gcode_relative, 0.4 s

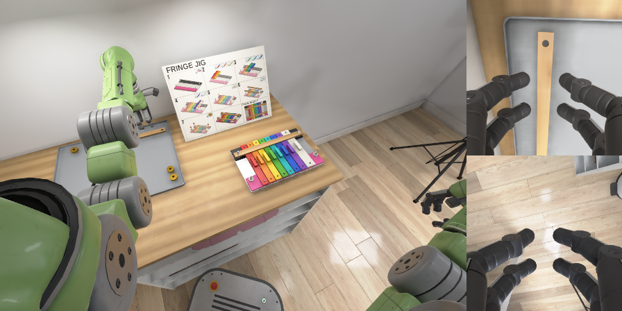R 423 -484 118, 0 0 -100, 91 42 0, 18, tips 18 -17 147, 18 17 146, -18 17 146, -18 -17 146. L 600 509 78, 0 0 -100, -82 -58 0, 29, tips 18 22 147, 18 -23 147, -18 -22 146, -18 23 147. Base. Camera 105 18 655, 58 14 -81, 24 -97 0

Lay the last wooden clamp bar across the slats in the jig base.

T1 G91 G1 X0.0 Y0.0 Z0.0 A0.0 B0.0 C0.0 S18.2
T2 G91 G1 X-10.7 Y15.0 Z-7.2
